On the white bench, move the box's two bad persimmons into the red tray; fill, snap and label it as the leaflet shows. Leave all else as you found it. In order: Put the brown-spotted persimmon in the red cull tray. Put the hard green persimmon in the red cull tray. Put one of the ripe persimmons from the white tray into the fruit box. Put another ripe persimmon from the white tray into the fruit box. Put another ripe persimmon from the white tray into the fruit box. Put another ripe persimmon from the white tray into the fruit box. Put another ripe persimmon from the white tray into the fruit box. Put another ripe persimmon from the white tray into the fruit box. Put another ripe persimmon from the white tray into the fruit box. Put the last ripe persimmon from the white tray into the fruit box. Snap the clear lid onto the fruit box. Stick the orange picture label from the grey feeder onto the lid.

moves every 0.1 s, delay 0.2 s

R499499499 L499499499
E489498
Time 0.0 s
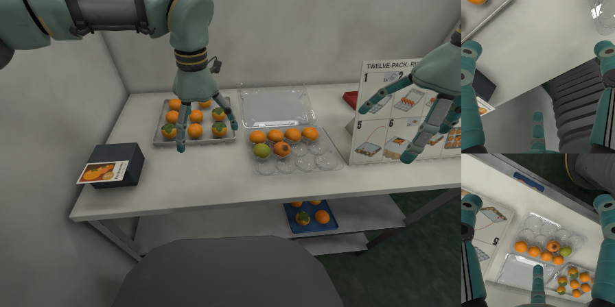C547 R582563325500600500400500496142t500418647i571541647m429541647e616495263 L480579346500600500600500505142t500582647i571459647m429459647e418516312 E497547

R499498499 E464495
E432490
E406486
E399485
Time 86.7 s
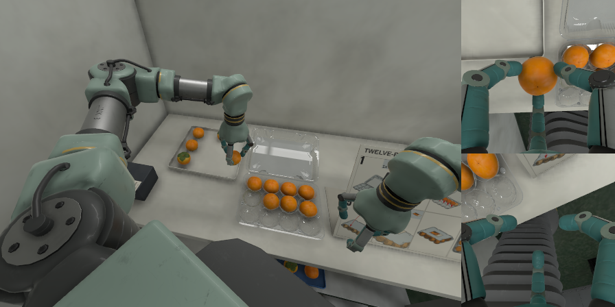C546 R573619300500600500537500407059t500462639i533519639m468519639e613527251 L503625363500600500595500530047t500531646i527485646m473484646e436556357 E539546

L528514455500491499500
L521518466
L515517476
L508510487499499500500
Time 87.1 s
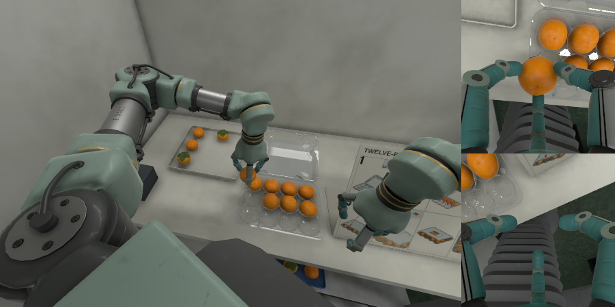C546 R573619300500600500537500407059t500462639i533519639m468519639e613527252 L513628349499600501590500543047t500531646i527485646m473484646e445559359 E539546

L503504494
hold
hold
hold
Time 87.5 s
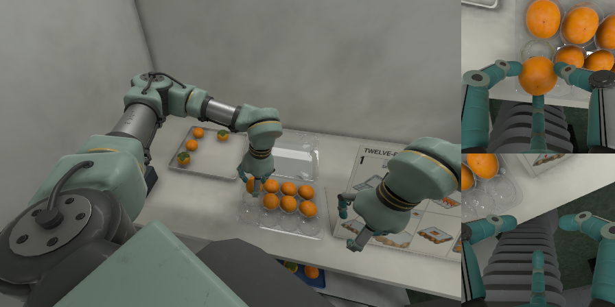C546 R573619300500600500537500407059t500462639i533519639m468519639e613527252 L517633343500600500589500545047t500531646i527485646m473484646e450563359 E539546

L500511499
L500523499
L500532499501500500500
L500532499
L499527499
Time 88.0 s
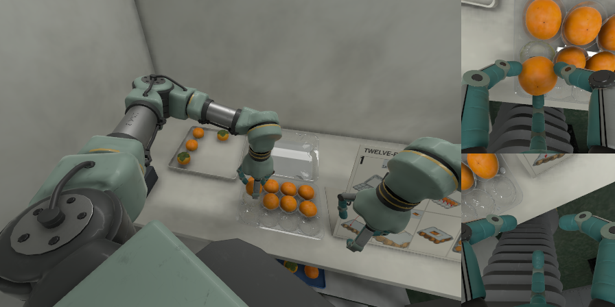C546 R573619300500600500537500407059t500462639i533519639m468519639e613527252 L517636343500600500589500545047t500531646i527485646m473484646e450565359 E539546

L499520498t500496499i494503499m505503499
L500511498t500499500i498501500m502501500
Lt500501500i501500500m499500500
Lt500502500i502499500m498499500
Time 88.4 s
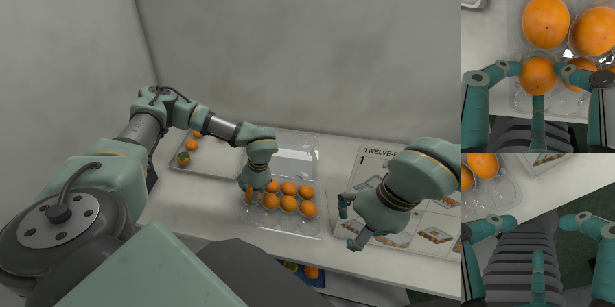C546 R573619300500600500537500407059t500462639i533519639m468519639e613527252 L517647343500600500589500545047t500531646i527484646m473484646e450571358 E539546

Lt500503500i503499500m497498500
Lt500503500m498499500
Li502499500m499499500
Lm499499500
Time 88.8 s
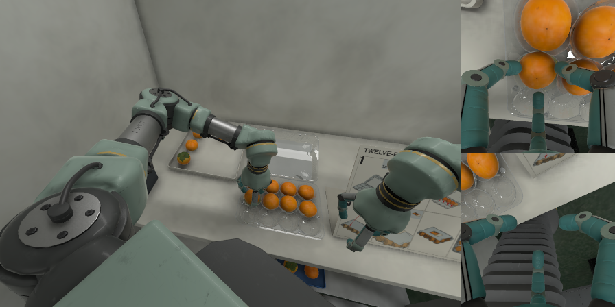C546 R573619300500600500537500407059t500462639i533519639m468519639e613527252 L517648343500600500589500545051t500533647i529484647m471484646e451572358 E539546

L500497499t500501500
L500488499i500499500
L499475499
L499459500
L496449503500502500500t500504500i504498500m497498500
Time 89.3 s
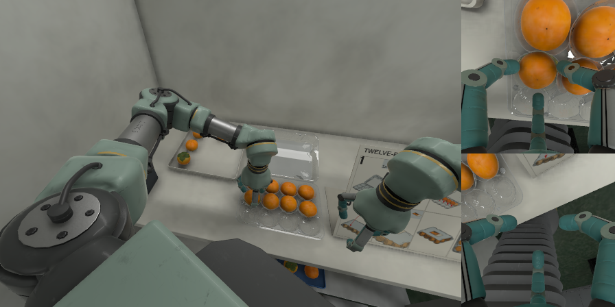C546 R573619300500600500537500407059t500462639i533519639m468519639e613527252 L517647343500600500589500545055t500536647i531483647m469482647e451571358 E539546

L486449513500505500500t500505500i505497500m496497500
L474457524500508500500
L464472535500510500500
L458485542500512500500
